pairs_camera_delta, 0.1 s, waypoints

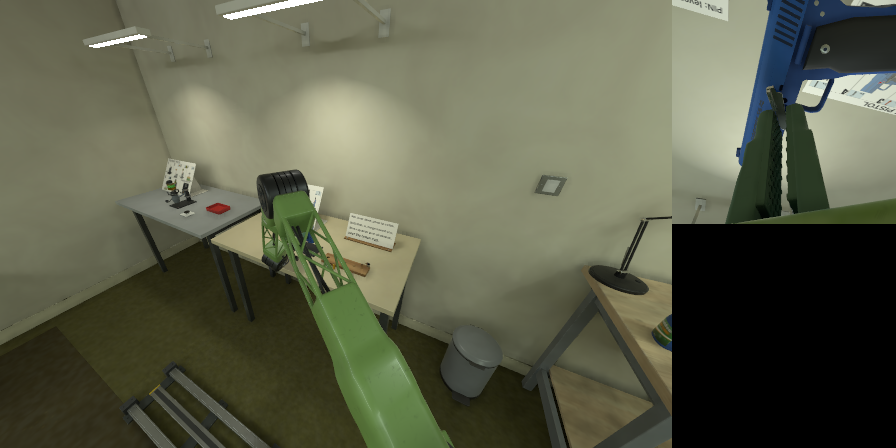R -164 45 1191, 46 -46 76, -76 24 60, 7. Base. Head -14 29. Camera 761, 0 -87 -49

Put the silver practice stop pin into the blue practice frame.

position x=+3 y=-3 z=+6 rotation rx=+1.7 ry=-0.3 rz=-1.2 grip=-7 | base forward=+0 left=+0 turn_left=+0.0 | head pan=+0.8 tilt=+0.5
